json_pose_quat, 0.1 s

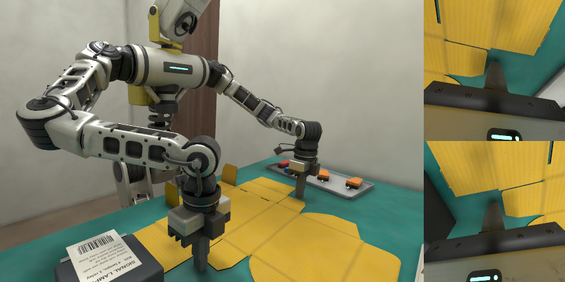R 489 -219 817, 0 2 -100, -2 100 2, 0. L 482 213 815, -1 -1 -100, -1 100 -1, 0. Base. Camera 752 -455 1129, -70 68 -22, 69 72 3
{"right": {"position": [0.489, -0.219, 0.817], "rotation": [0.000, 0.009, -1.000, -0.009], "gripper": 0.000}, "left": {"position": [0.482, 0.213, 0.815], "rotation": [0.003, 0.005, -1.000, 0.006], "gripper": 0.000}, "base": [0.000, 0.000, 0.000]}

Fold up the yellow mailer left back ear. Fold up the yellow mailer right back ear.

{"right": {"position": [0.489, -0.210, 0.813], "rotation": [-0.001, 0.009, -1.000, -0.009]}, "left": {"position": [0.481, 0.204, 0.812], "rotation": [0.002, 0.005, -1.000, 0.006]}}
